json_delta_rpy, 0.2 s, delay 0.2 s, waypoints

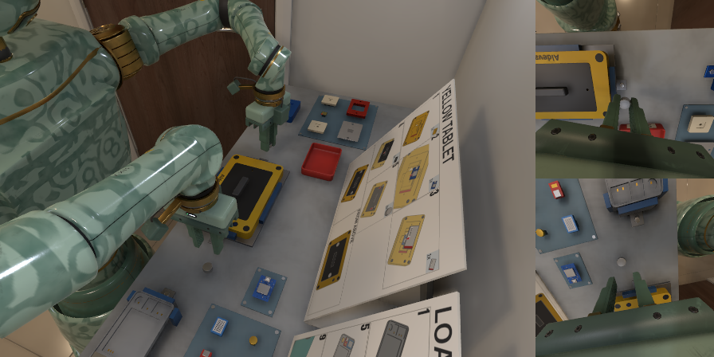R 435 -39 68, 0 0 -100, -100 6 0, 30. L 446 275 61, -1 -2 -100, 30 95 -2, 17. Camera 646 -330 565, -23 68 -70, 95 31 -1

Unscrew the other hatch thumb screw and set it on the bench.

{"right": {"position": {"x": -9.1, "y": 91.6, "z": 0.0}, "rotation": {"roll": 0.1, "pitch": 0.3, "yaw": 0.3}}, "left": {"position": {"x": 9.7, "y": 50.4, "z": -10.0}, "rotation": {"roll": 0.0, "pitch": -1.1, "yaw": -48.5}, "grip": 0.08}}
